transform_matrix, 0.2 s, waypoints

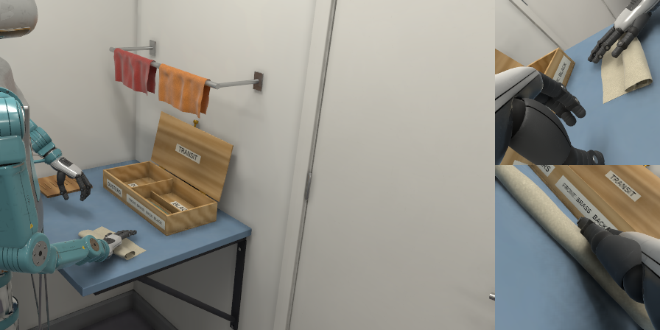R 369 41 761, 32 27 -91, 70 58 42, 31, tips 59 102 74, 27 144 97, 5 154 102. L 297 283 888, 11 -9 -99, -77 62 -14, 44, tips 15 -17 124, 21 -76 126, 4 -77 125. Base. Camera -52 -1382 1675, 49 80 -36, 87 -49 9
right matrix: -0.639 0.698 0.322 0.369 0.769 0.579 0.272 0.041 0.004 0.422 -0.907 0.761; gripper: 0.031; thumb: 0.059 0.102 0.074; index: 0.027 0.144 0.097; middle: 0.005 0.154 0.102
left matrix: -0.628 -0.771 0.111 0.297 -0.779 0.621 -0.088 0.283 -0.001 -0.142 -0.990 0.888; gripper: 0.044; thumb: 0.015 -0.017 0.124; index: 0.021 -0.076 0.126; middle: 0.004 -0.077 0.125
base: 0.000 0.000 0.000

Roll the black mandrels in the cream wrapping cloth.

right matrix: -0.639 0.698 0.323 0.378 0.769 0.584 0.259 0.045 -0.008 0.414 -0.910 0.757; gripper: 0.033; thumb: 0.061 0.100 0.076; index: 0.027 0.144 0.096; middle: 0.005 0.153 0.101
left matrix: -0.628 -0.771 0.111 0.298 -0.778 0.621 -0.088 0.283 -0.001 -0.142 -0.990 0.888; gripper: 0.045; thumb: 0.015 -0.017 0.125; index: 0.021 -0.077 0.126
base: 0.000 0.000 -0.001
